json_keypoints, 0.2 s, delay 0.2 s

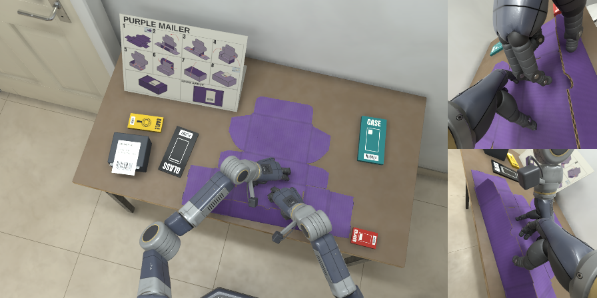R 525 -40 844, 0 0 -100, 70 71 0, 49, tips 14 16 125, 24 81 126, 6 80 126, -10 40 66, -22 39 60. L 618 8 794, 3 -4 -100, -49 87 -5, 96, tips 14 13 122, 24 -106 124, 7 -106 125, -10 -40 66, -21 -39 60. Base. Camera 212 52 2279, 30 9 -95, 26 -97 -1
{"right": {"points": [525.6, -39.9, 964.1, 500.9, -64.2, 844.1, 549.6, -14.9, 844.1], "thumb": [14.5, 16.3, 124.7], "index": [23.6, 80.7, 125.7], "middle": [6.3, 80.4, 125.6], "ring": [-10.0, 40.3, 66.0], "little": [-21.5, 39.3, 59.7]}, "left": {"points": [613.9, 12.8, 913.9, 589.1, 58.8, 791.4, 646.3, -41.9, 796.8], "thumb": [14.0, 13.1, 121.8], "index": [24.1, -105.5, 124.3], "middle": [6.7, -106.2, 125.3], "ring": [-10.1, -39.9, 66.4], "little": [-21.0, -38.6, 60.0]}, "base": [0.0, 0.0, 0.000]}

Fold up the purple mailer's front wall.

{"right": {"points": [463.7, -90.7, 1006.4, 432.6, -133.5, 884.0, 499.7, -39.0, 889.0], "thumb": [13.3, -19.3, 119.9], "index": [23.6, 106.3, 124.1], "middle": [6.3, 105.9, 125.6], "ring": [-10.0, 40.3, 66.1], "little": [-21.3, 39.3, 59.8]}, "left": {"points": [611.8, 14.0, 901.7, 586.2, 57.2, 779.8, 640.7, -36.9, 783.6], "thumb": [16.0, 9.5, 122.7], "index": [24.2, -105.5, 124.3], "middle": [6.6, -99.8, 126.8], "ring": [-10.6, -40.1, 67.1], "little": [-21.0, -38.4, 60.2]}}
